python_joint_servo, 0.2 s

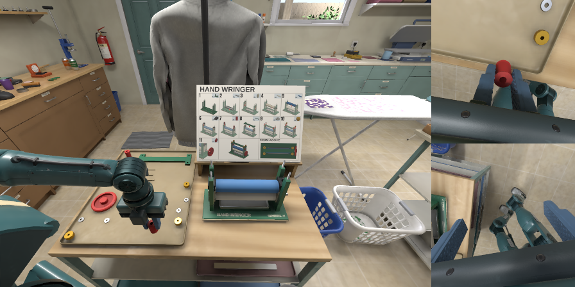R joints 119 72 -91 122 -68 107 -83, 336 -300 356, 0 0 -100, -69 -72 0, 110. L joints 78 81 -104 134 70 -73 -102, 288 300 90, 0 -1 -100, 35 -94 1, 23. Torso joints 435. Base. Head 21 36. Camera 110 32 578, 75 29 -59, 36 -93 0
right.servo_j([2.077, 1.249, -1.589, 2.122, -1.180, 1.874, -1.444])
right.gripper.move(0.110)
left.servo_j([1.357, 1.407, -1.812, 2.347, 1.224, -1.270, -1.787])
left.gripper.move(0.023)
torso.move(0.435)
base.move(0.000, 0.000, 0.000)
head.move(0.373, 0.637)

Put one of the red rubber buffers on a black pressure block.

left.servo_j([1.464, 1.251, -1.747, 2.325, 1.355, -1.391, -1.684])
left.gripper.move(0.000)
